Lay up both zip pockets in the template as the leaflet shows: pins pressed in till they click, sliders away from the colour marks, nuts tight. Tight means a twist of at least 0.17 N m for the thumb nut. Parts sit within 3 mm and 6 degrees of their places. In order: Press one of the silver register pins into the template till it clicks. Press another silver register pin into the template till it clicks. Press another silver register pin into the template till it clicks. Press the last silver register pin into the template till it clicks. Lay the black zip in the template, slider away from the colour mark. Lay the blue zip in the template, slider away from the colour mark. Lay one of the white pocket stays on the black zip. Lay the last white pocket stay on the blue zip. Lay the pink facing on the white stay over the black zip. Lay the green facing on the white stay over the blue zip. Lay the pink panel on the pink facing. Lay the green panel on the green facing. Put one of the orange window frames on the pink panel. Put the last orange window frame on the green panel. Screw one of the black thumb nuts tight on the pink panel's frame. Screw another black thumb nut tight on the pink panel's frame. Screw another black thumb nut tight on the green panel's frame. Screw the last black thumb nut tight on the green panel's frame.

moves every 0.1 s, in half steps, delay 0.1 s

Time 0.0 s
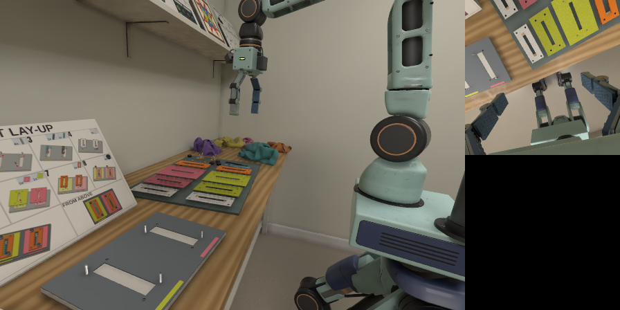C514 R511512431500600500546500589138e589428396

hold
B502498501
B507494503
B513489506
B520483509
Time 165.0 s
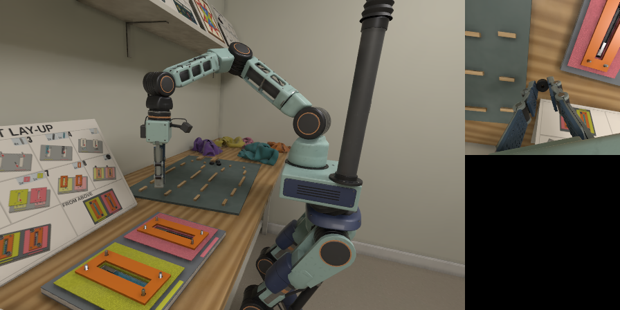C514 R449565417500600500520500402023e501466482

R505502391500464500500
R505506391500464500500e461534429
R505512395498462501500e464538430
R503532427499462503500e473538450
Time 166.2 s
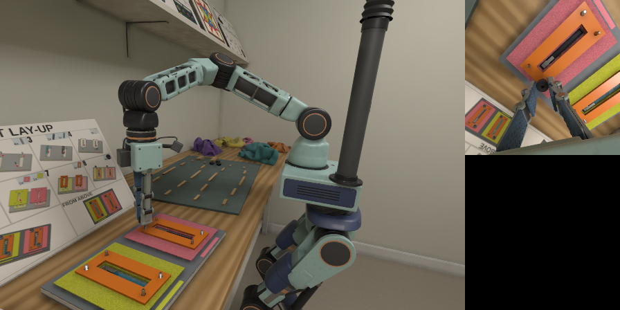C514 R451573382500600500566500425023e487479458

R503510497
R499508498
R500506500
R501506502
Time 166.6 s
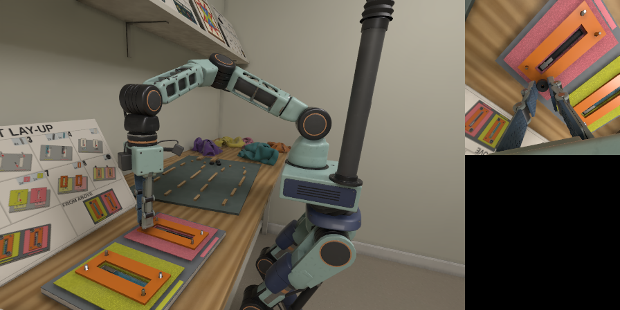C514 R451575381500600500566500425023e487480458

hold
hold
R500500500
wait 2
R500502500
R498506501500506500500
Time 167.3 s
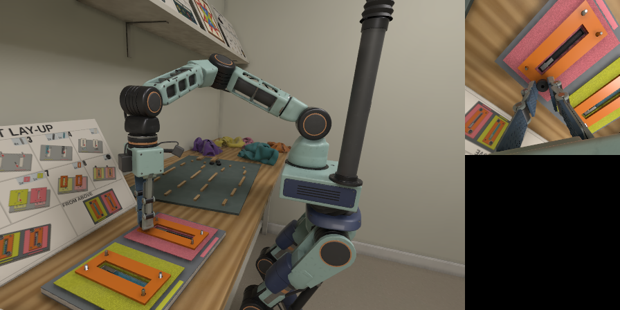C514 R451575381500600500566500424023e487480458

R498504501500546500500
R498504501500588500500
R500504500499606498500e510476486
R500504500499608498500
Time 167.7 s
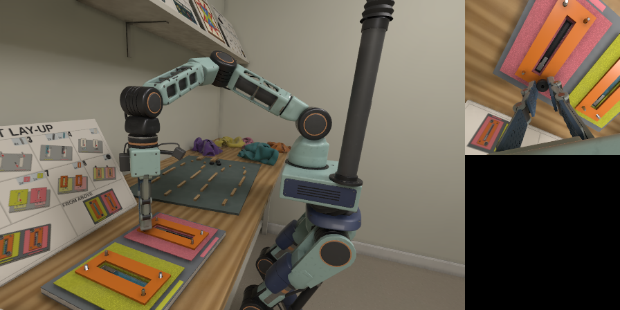C514 R451576381500600500536500407023e488477456

R500504500499608498500
R498504501500610500500e513478481
R500504500501612497500
R500504500501610497500
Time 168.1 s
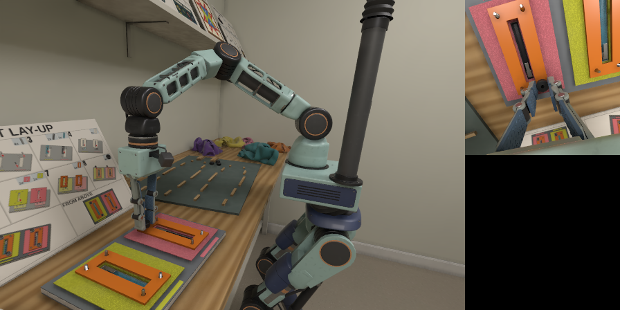C514 R451576381500600500456500410023e491472452

R500504500502608499500
R500504500500610500500
R500504500499610498500
R500504500501608497500e513482477
